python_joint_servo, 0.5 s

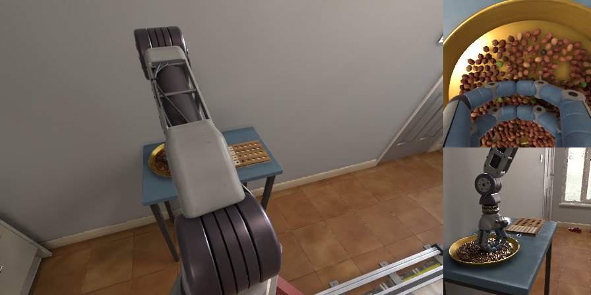R joints 47 62 90 2 30 -61, 623 -436 6, 0 3 -100, 98 20 0, 0, tips 18 -7 130, 18 6 130, -18 6 130, -18 -7 130. Torso joints 528. Head -69 42. Camera 173 112 707, 27 -70 -66, -93 -36 0
arm.servo_j([0.822, 1.086, 1.567, 0.040, 0.516, -1.061])
arm.gripper.move(0.000)
arm.move_thumb(0.018, -0.007, 0.130)
arm.move_index(0.018, 0.006, 0.130)
arm.move_middle(-0.018, 0.006, 0.130)
arm.move_ring(-0.018, -0.007, 0.130)
torso.move(0.528)
head.move(-1.198, 0.727)

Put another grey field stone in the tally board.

arm.servo_j([0.822, 1.086, 1.566, 0.040, 0.515, -1.061])
arm.gripper.move(0.010)
arm.move_thumb(0.018, -0.013, 0.131)
arm.move_index(0.018, 0.013, 0.131)
arm.move_middle(-0.018, 0.013, 0.131)
arm.move_ring(-0.018, -0.013, 0.131)
